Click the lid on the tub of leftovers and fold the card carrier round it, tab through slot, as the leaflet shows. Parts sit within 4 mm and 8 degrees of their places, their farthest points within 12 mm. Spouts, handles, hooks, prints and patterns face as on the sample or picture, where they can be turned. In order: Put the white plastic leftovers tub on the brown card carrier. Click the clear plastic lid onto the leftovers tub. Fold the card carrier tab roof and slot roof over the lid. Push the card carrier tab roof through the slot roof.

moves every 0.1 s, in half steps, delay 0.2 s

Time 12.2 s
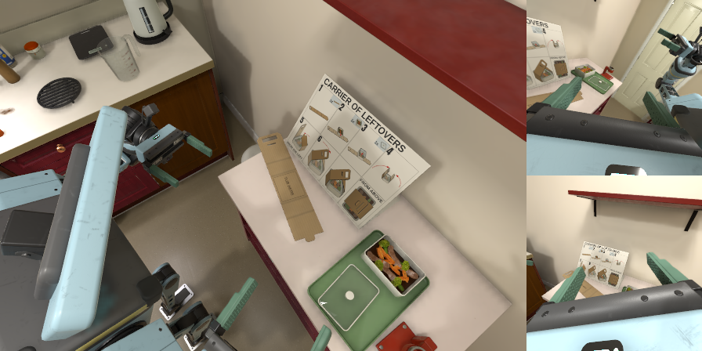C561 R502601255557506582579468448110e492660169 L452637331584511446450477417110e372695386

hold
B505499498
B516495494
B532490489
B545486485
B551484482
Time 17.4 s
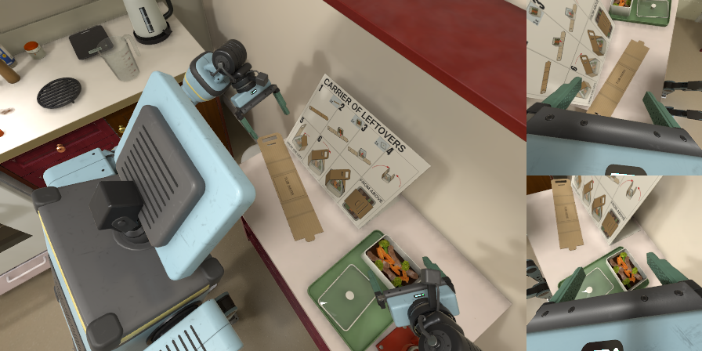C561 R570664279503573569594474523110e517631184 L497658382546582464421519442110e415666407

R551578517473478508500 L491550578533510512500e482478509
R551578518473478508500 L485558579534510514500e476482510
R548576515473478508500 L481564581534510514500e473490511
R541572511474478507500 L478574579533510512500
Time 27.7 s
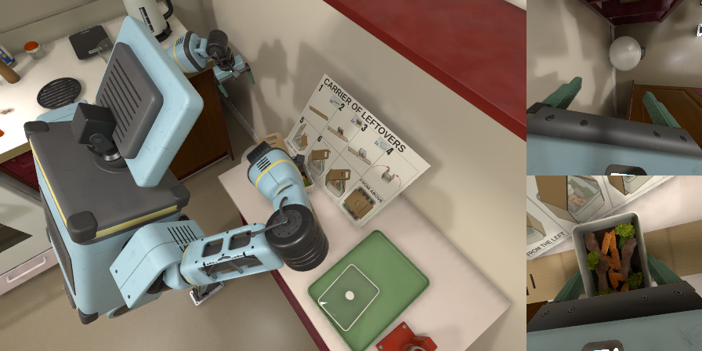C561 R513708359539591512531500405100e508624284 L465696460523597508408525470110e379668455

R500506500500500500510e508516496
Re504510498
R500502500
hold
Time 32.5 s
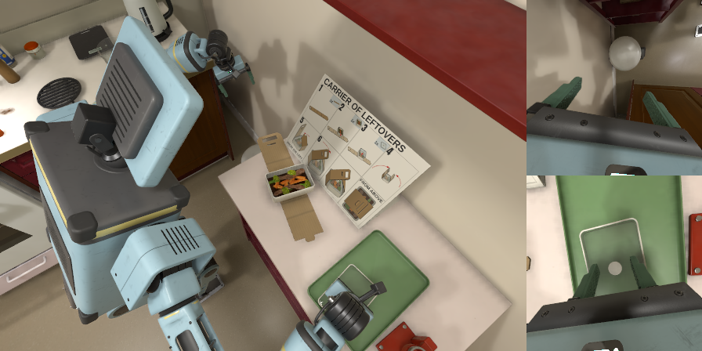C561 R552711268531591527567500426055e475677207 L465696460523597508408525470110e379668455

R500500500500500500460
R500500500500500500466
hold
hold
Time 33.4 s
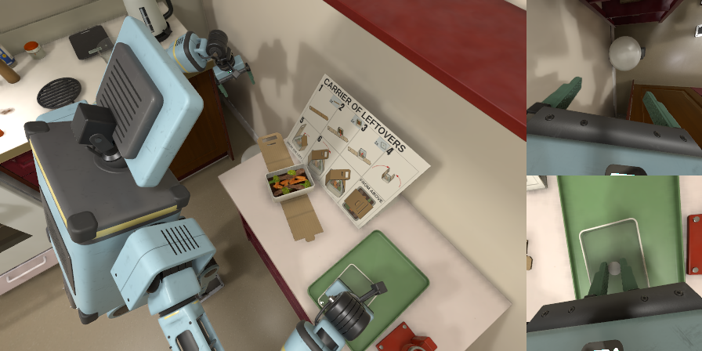C561 R552709268531591527567500426021e475677208 L465696460523597508408525470110e379668455

R475452563497510501500
R467462584497512501500
R462472592497512501500
R462480592497512501500
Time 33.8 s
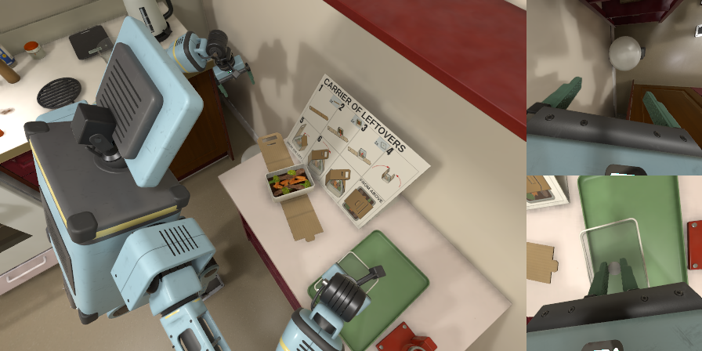C561 R547698280532592524562499422021e482671211 L465696460523597508408525470110e379668455

R464484594498512499500
R462486595500512500500
R461490594499512502500
R461492594497512501500
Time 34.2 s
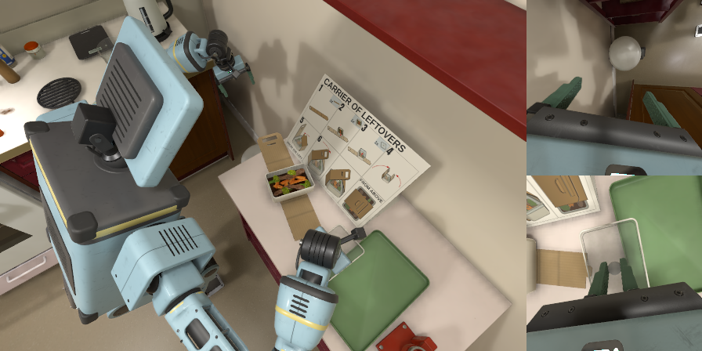C561 R539694301534592520555497416021e493658219 L465696460523597508408525470110e379668455

R461494594497514501500e551428582
R461494594499514502500e547438592
R462496595499512502500
R462498595498512499500
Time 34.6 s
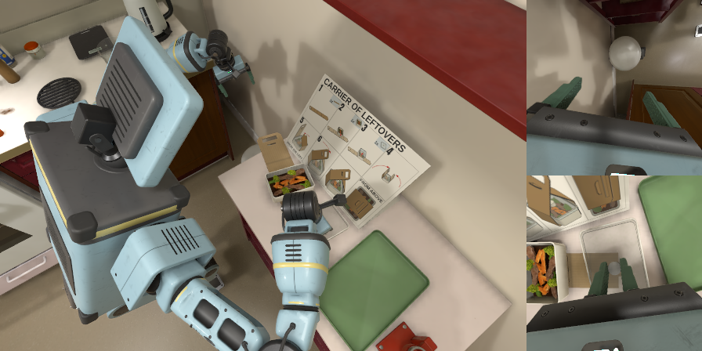C561 R532693319535592515547496412021e501645231 L465696460523597508408525470110e379668455

R461498594498512499500
R461500594497512501500e519458614
R462502595497512501500e514468615
R464504589500512500500e506476610
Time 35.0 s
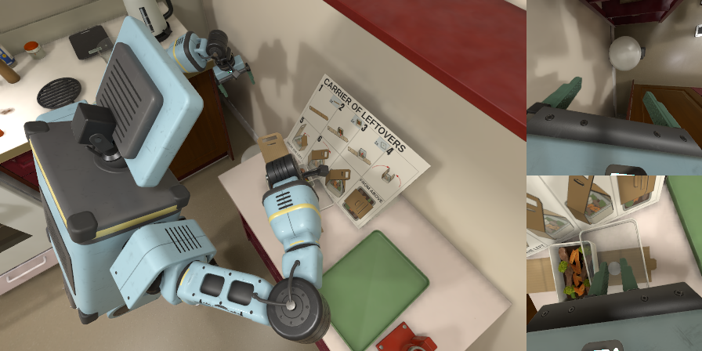C561 R522693342536593509538494408021e509630261 L465696460523597508408525470110e379668455

R469506578500510500500e498484600
R476510561500508500500e497496575
R484512538500504500500e501508549
R492508519500502500500e503510524
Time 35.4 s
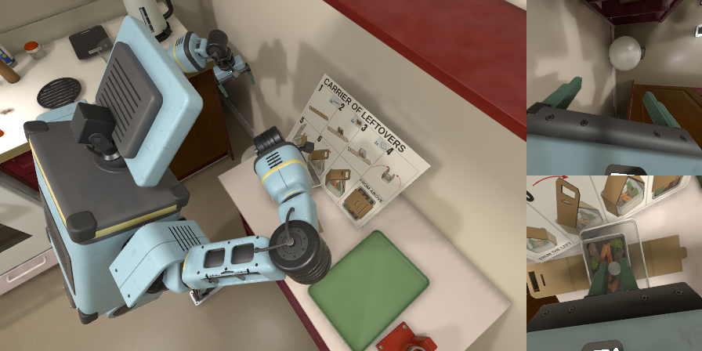C561 R515694359536593505531493405021e510627282 L465696460523597508408525470110e379668455

hold
R499500502
hold
hold
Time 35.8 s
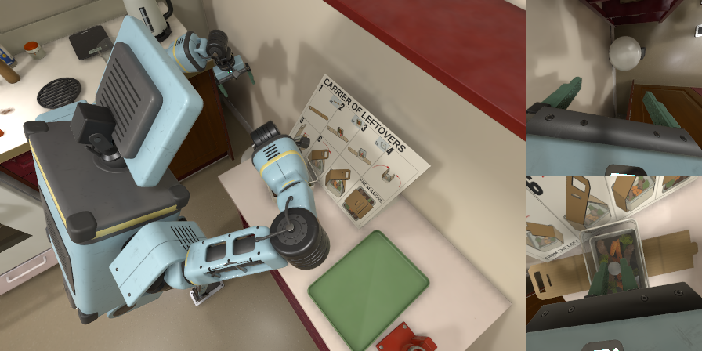C561 R514695361536593505530493405021e510628285 L465696460523597508408525470110e379668455

hold
R501504498
R501510498
R501516498
R499516497
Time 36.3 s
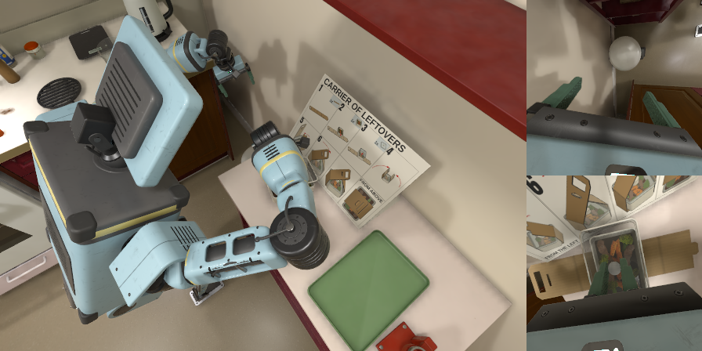C561 R514696361537593505530493405021e510628285 L465696460523597508408525470110e379668455

R497512493
R497506491
R495502489
R495500489
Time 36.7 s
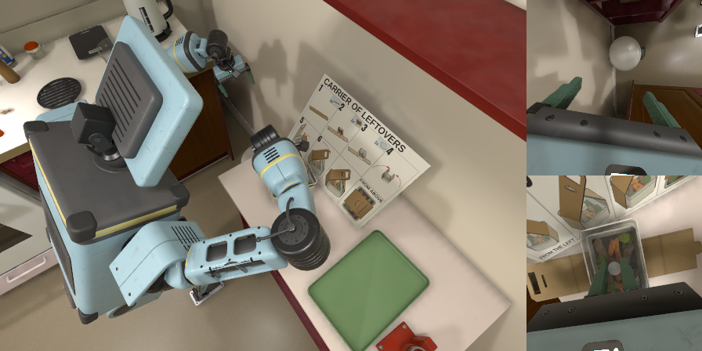C561 R514699360537593505530493405021e511629284 L465696460523597508408525470110e379668455

R496502492503500499500
R496504495506500499500
R498504496507500497500
R499504497507500497500
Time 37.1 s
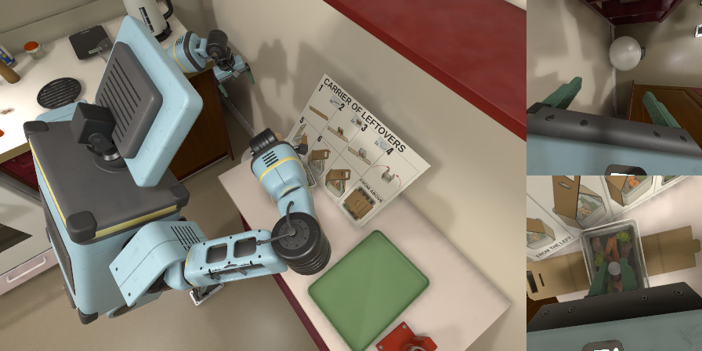C561 R513699358537593507530495405021e511629282 L465696460523597508408525470110e379668455

R499506497507500497500
R499506497507500497500
R498508499
R500512500
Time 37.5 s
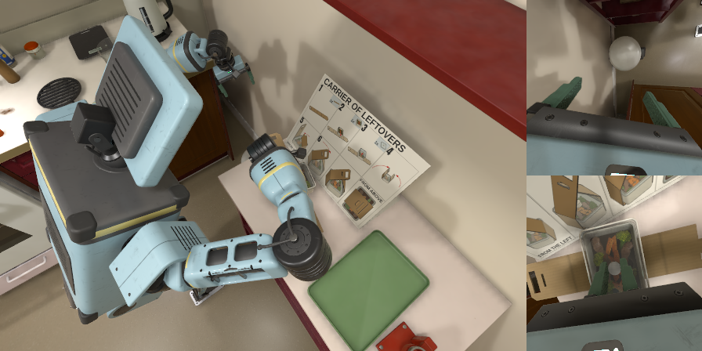C561 R513701358539591512530500405021e511630280 L465696460523597508408525470110e379668455

R500514500
R501516498
R501520498
R501522498
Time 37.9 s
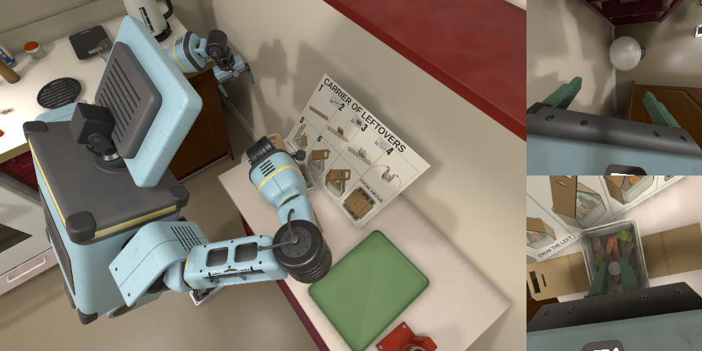C561 R513701358539591513530500405021e512630279 L465696460524597508408525470110e379668455

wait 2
R501514498
R500508500
R502502501e502506501
R502494504
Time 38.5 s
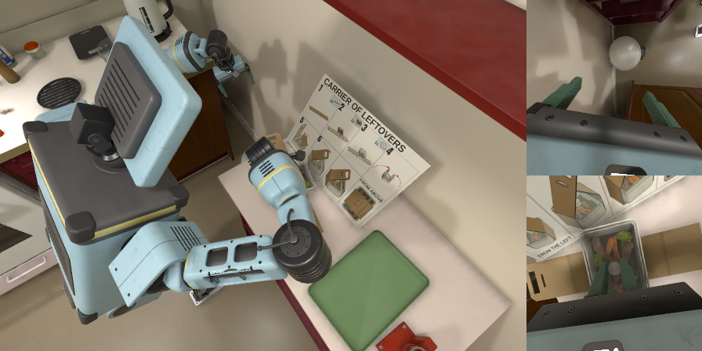C561 R513702358540591513530500405021e512630280 L465696460523597508408525470110e379668455

R504492505
R503490507
hold
hold
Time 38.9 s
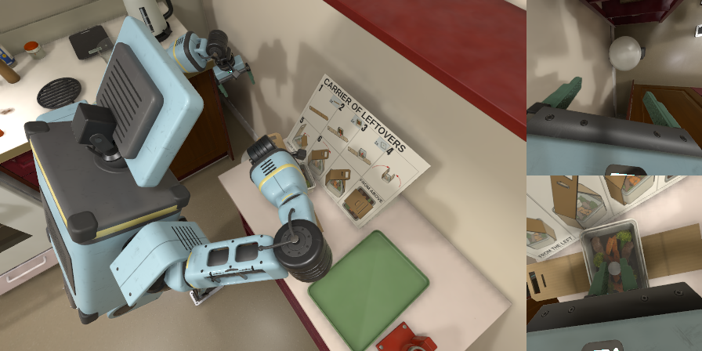C561 R513701359539591512530500405021e512631280 L465696460523597508408525470110e379668455

R500498500
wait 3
R499500502501498498500
R497502501
R497504501500498500519
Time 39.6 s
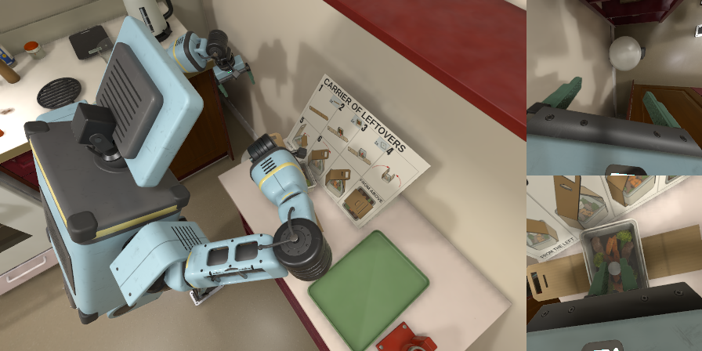C561 R513700359539591512530500405021e511631280 L465696460523597508408525470110e379668455

hold
hold
hold
hold
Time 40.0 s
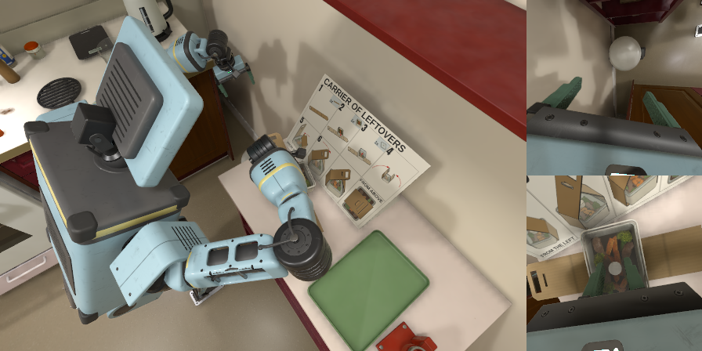C561 R513701359539591513531500405040e512631280 L465696460523597508408525470110e379668455

hold
R500494500
R500484500
R502474494499492502500
R503472488496484502540
R507480476493474503540
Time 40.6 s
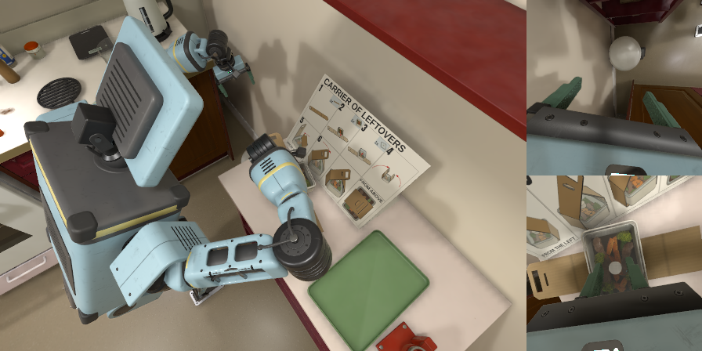C561 R513699359539591513532500405040e511629279 L465696460523597508408525470110e379668455

R509490465492468504540
R512498460491466506540e502518443
R512502460489466505536e502522446
R512506460489464505500
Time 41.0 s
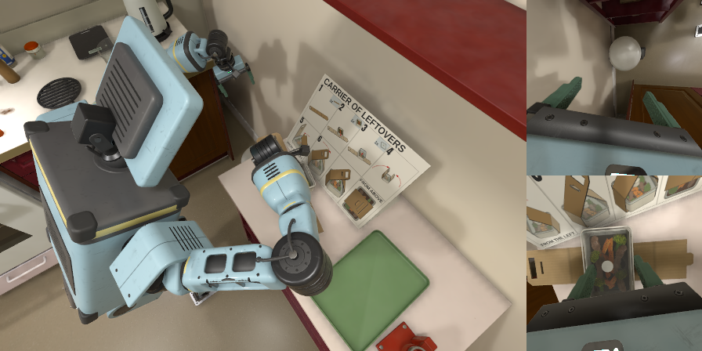C561 R514695353534593516550497414082e511631268 L465696460523597508408525470110e379668455

R512506460489464505500
R512508460489466505500
R511508459491466506500
R511510459491464506500
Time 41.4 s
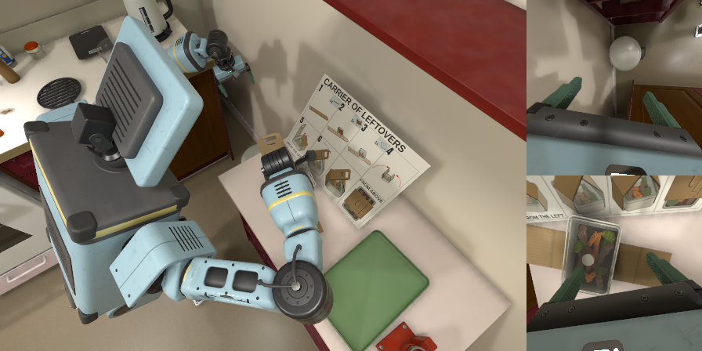C561 R517696345526595517571492430110e510635258 L465696460523597508408525470110e379668455

R512510460489464505500 L501500498
R512512460491466503500 L507500490499500502500
R512512460492466504500 L513502477
R511514459491464506500 L526506457498500506500
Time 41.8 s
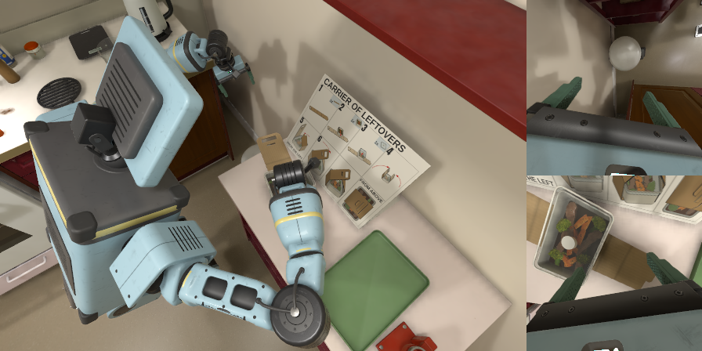C561 R520698336518597515587491452110e509638249 L465696460523597508408525470110e380668455

R511514459489464505500 L536510440499500509500
R512516460489466505500e495524475 L547512423498500511500
R512518460489466505500 L551514414495500511500
R511520462489464505500 L554516409495500511500
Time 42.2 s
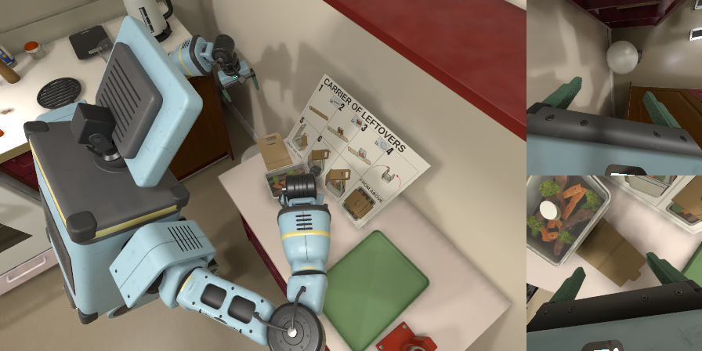C561 R522701328512598513596492474110e507641244 L470697451520598507407521470110e386668453

R510522463489464505500 L556520410497498512500
R512524465492466504500 L555524411497498512500
R512526465492466504500 L552530412497500512500
R508530470489466505500 L549542417495500511500
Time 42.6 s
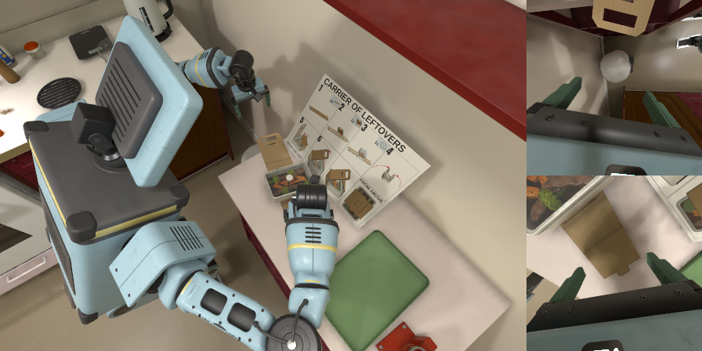C561 R525705319505600507600495503110e506646239 L483701430510599503406510469110e407668440

R504534476489466505500 L545550426495500511500
R502532487493476503500 L528548454497500508500
R502526494497488501500 L511538481
R500518500 L499526497
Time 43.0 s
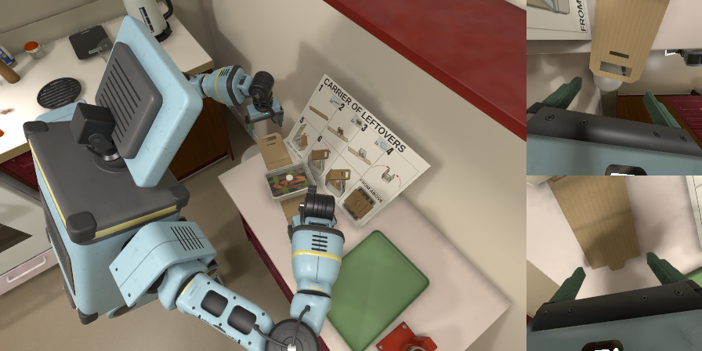C561 R526711313501600502597499526110e506647238 L492709414501600500405501468110e417669430

R499514502500498500500 L500518500
R500510500 L502510501
L500506500
R500504500
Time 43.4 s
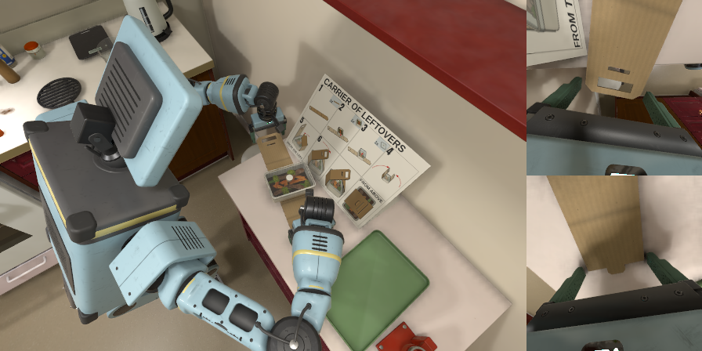C561 R526716313500600500595500532110e506648239 L494716412500600500405500468110e419672428

hold
hold
R500504500499500502497 L500500500499500502497
hold
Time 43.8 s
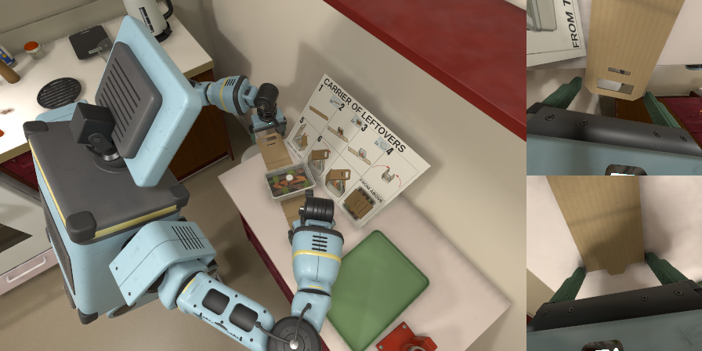C561 R526716313500600501595499531110e506648239 L494716412500600500405500469110e419673428

R498504499500500500497 L503500499500500500497
hold
R500504500499502502497 L500500500500500500497
hold
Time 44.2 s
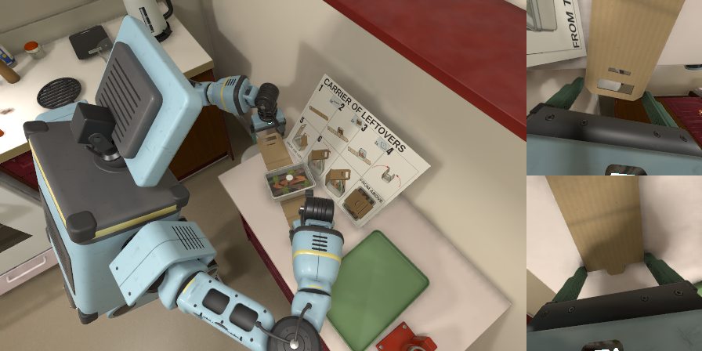C561 R527716313501600501595499532103e506648239 L494716412500600500405500468104e419672428

R498504499500500500497 L500500500500500500497
hold
L500500500500500500497
hold
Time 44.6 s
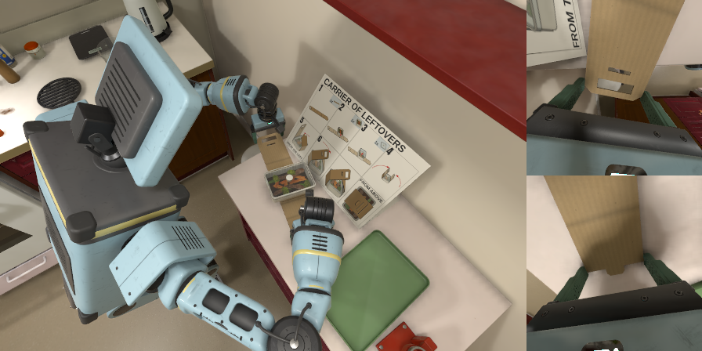C561 R527716313500600500595499531099e506648239 L494716412500600500405500469099e419672428

R497504498 L498500499
R492502497 L492500497
R484502494 L486500495
R478502493 L480500494
R477502492 L480500494
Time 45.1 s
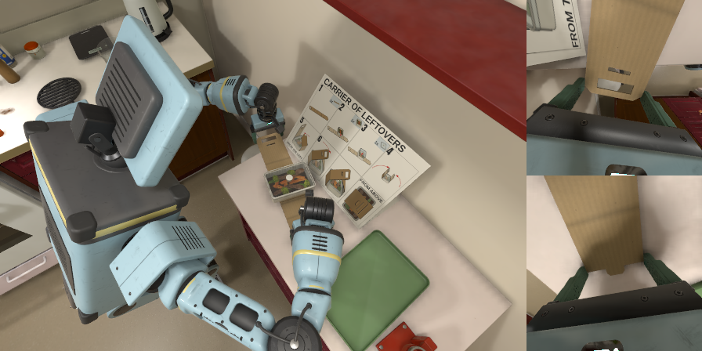C561 R526716313500600500595499531099e506648238 L493716412500600500405500468099e418673429

R483502493 L484500494
R489502495 L491500496
hold
hold
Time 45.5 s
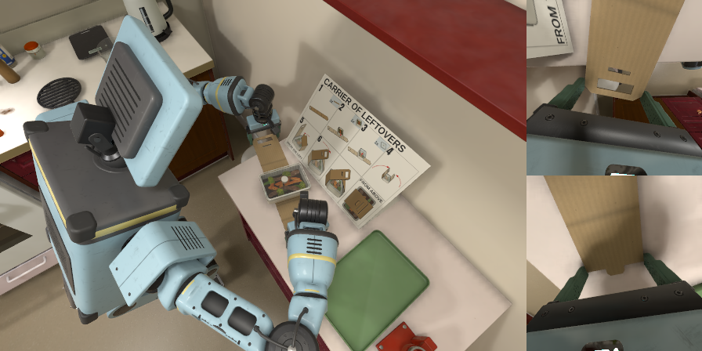C561 R522716312501600500595499531099e505649237 L489716411500600500405500468099e416674431

hold
R500492500 L500486500
R499482502 L501472498
R499470504502500501500 L502456494
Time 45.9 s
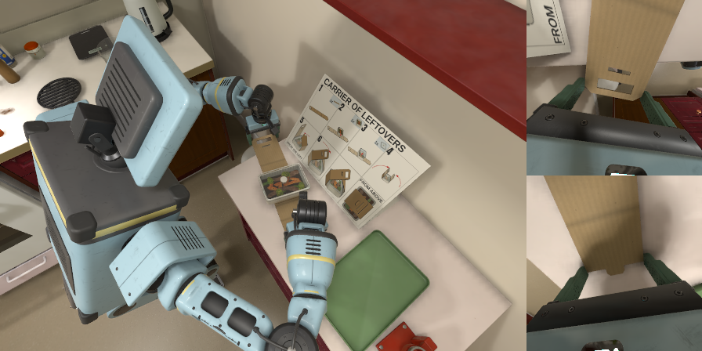C561 R522716311500600500595500531099e505649236 L489715410500600500405500468099e415674431

R498460506503500502500e496498495 L504446491e508460498
R498454511508500503500 L506440484497500498500e508454498
R496454514509500504500 L507440478492498497500e507454497
R495454518511500505500 L508442474491498496500e508454496
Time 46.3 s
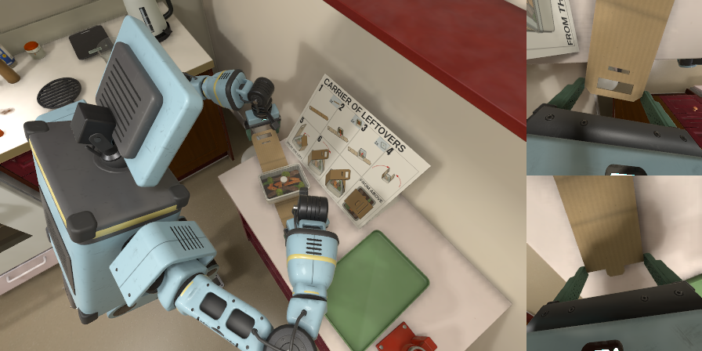C561 R522709312500600502595499531100e505648236 L489706409500600500405500469100e417669431

R493454524514500504500 L510444471488498497500e507460493
R491458528518500505500 L513446466483500496500e511472488
R492460530520500506500 L514448461482500495500e512484486
R490464532523500508500 L515454457482500495500
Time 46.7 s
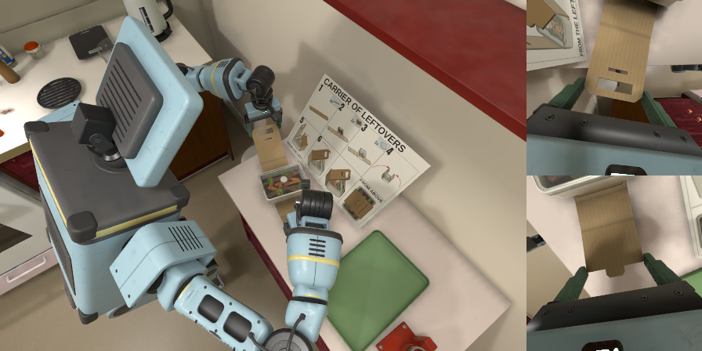C561 R520700316497599510595500531100e504647235 L491694404502600494405500468100e418659430

R488466535526500508500 L515458452480500494500
R487470537528500509500 L517462449478500493500
R487474542529500510500 L519468447477498494500
R487480544529500510500 L520474446477498494500
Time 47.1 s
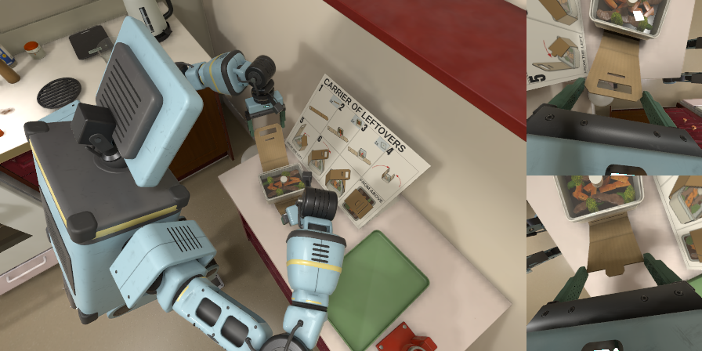C561 R518691323491595529595499531100e503647233 L494683394508597479405501469100e421655427

R487486544529500510500 L520480446477498494500
R486492546531500511500 L521486444478498493500
R486496546532500514500 L521490444480498494500
R483502547532500514500 L522496442480498494500
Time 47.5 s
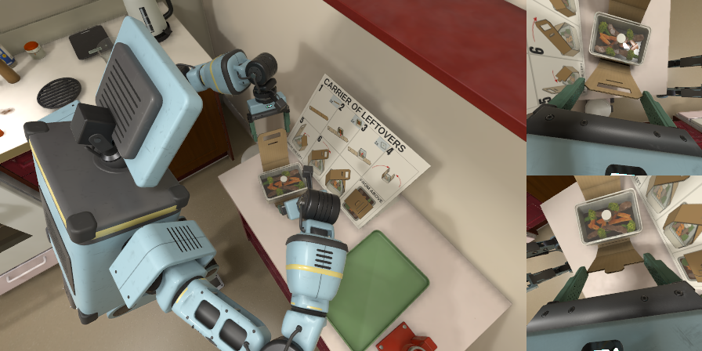C561 R516686331486588546595499531100e502648232 L498677384511593466405500469100e423655424

R484508545530502513500 L522502442482498495500
R487510542528502512500 L521506447483500496500
R488508535527500511500 L520510453483500496500
R492508526519500508500 L515512467489498498500
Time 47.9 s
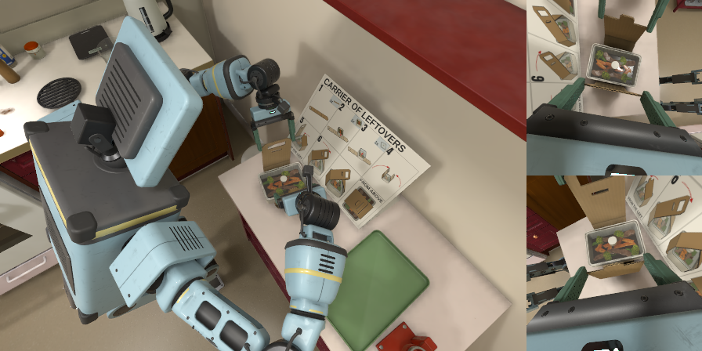C561 R512685341479572566595499531100e502651231 L502675371516587453405500469100e426658419

R496508517511502505500 L508512481496498499500
R499506509 L504512493
hold
hold
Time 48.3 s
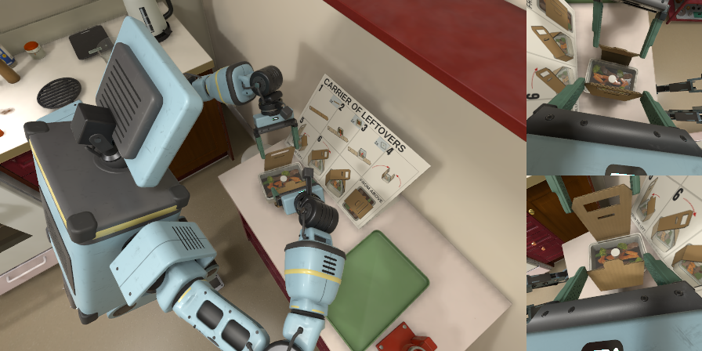C561 R511686345476564573595500532100e502652231 L504675366517584448405500469099e427659417

hold
R500504507503502502500 L505512496
R497506515508502503500 L507514490497496501500
R494506523511502505500 L508516484
R493508529514502504500 L509516480
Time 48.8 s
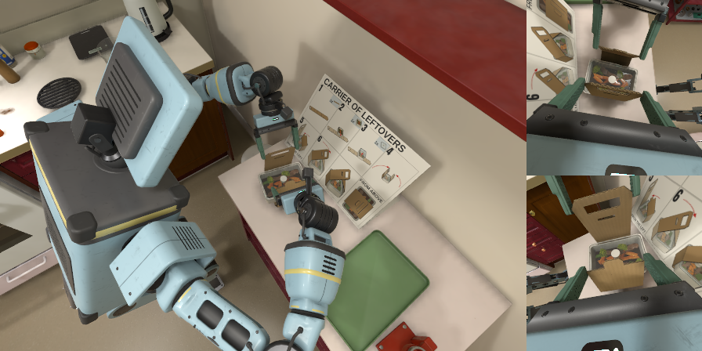C561 R511686345476563573595500532100e502652231 L504675365517584448405500469099e427659417

R492508530516502506500 L510518478500498500500
R493510529516502506500 L509520480497498501500
R494512527517502504500 L508520481
R495514525517504504500 L508520484
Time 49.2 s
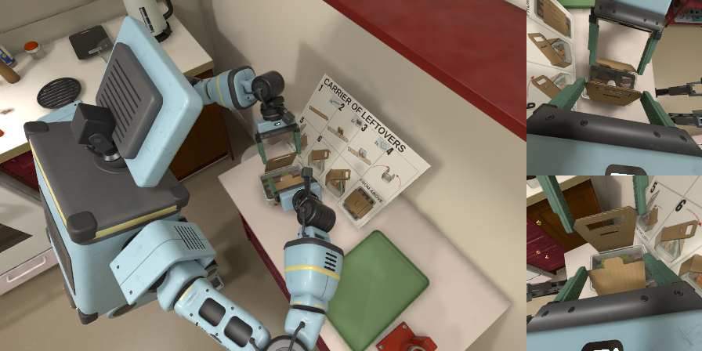C561 R509686351473554580595500532100e504653233 L505676360517583447405500469100e429660414

R497512519512504503500 L508520488500496500500
R501510513509504501500 L506518492
R502508508
L504512501500496500500
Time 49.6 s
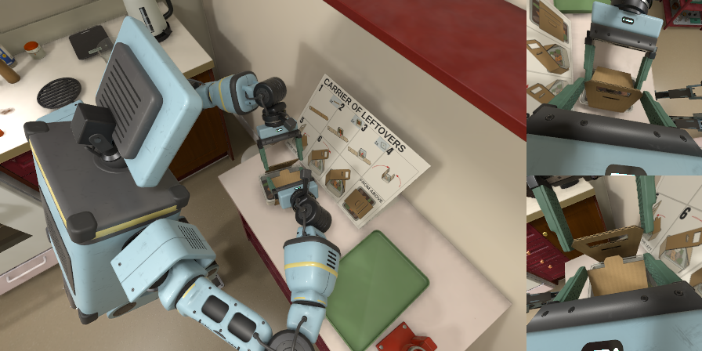C561 R507688355471545584595501532100e505655234 L506677356518582445405500470100e430661412

L503512502
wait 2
R503506502 L503512507
R501508506
R501510510501502498500 L501512510
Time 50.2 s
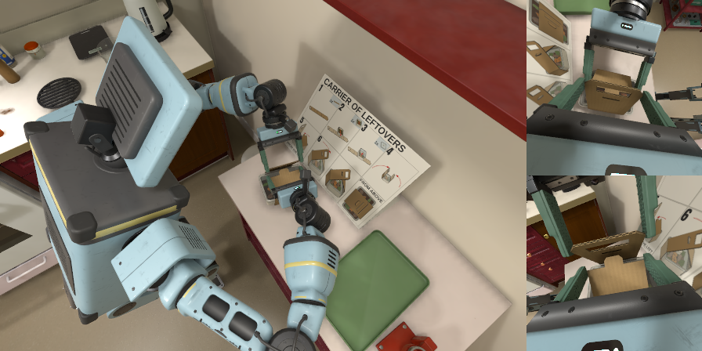C561 R507688356471544585595501532099e505655235 L507678356518582445405500469099e430662412

R499510512 L501512513
R499510512 L501514513
R499512512 L501514513
R501512510 L499514512
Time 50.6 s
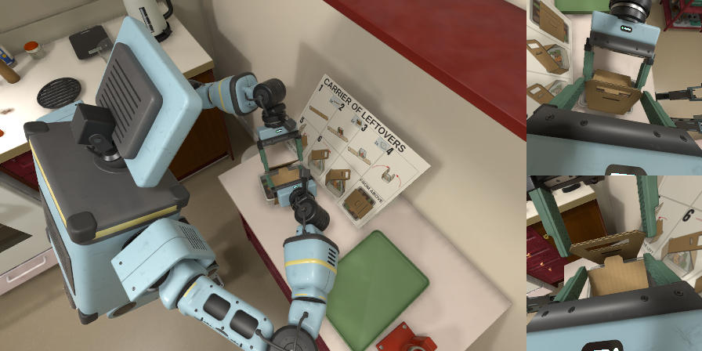C561 R506689358471543585595501532100e506655236 L506678357518582445405500469099e429662413

L501514510
R502508504 L502514508502498501500
R503506502
hold
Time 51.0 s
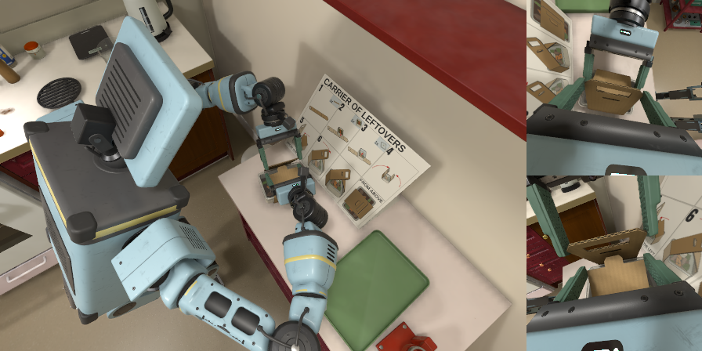C561 R506690359471543585595501532099e507655238 L506678358518581445405500469099e429662414

hold
R504502498
R506498494497502498500
R507494490495502497500
R508490488495502497500
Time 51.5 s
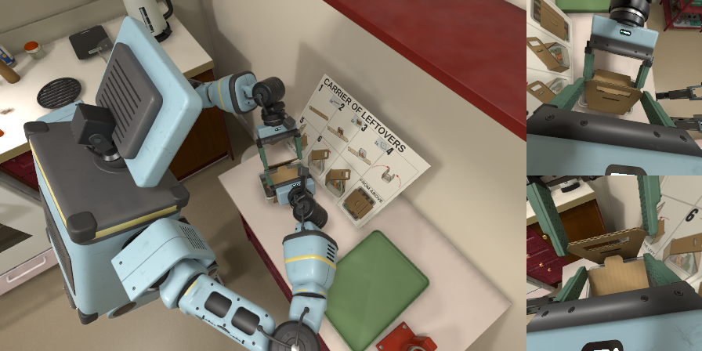C561 R506690359471544585595501532100e506655237 L506678358518581445405500469099e429662414

R508488488495502497500
R507488490492502497500
R506490492
R504492493496502499500
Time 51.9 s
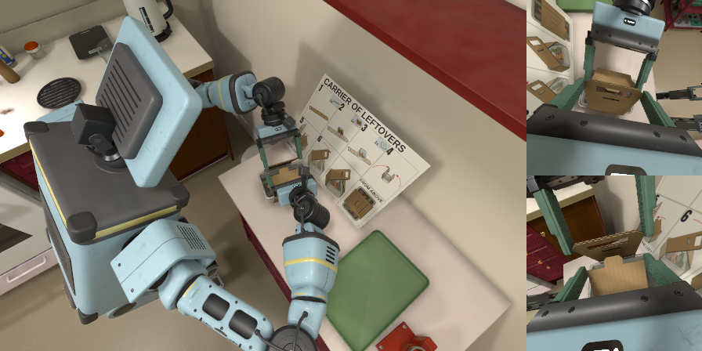C561 R507687357472547584595500531100e505654236 L506678358519582445405500468099e429662414

hold
hold
hold
L501508506
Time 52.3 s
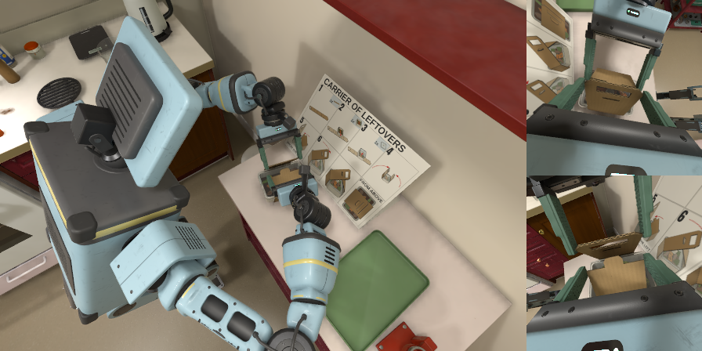C561 R507686355473550583595499531099e505653235 L506678358519582445405500468099e429662414

R501502498 L499504509
R501504498 L496498517503500502500
L493492524506500502500
R500504500 L491490528508500503500
L491490528509500504500
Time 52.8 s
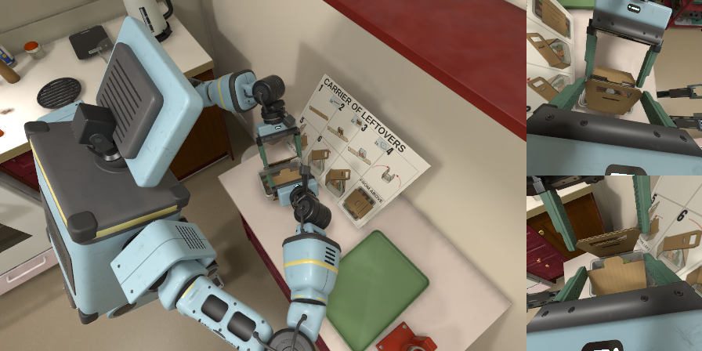C561 R508686355474549583595500531099e505653235 L506678361518582446405500468100e428662415

L493494522508500503500
L494496516505500503500
R500502500 L496500509503500502500
hold
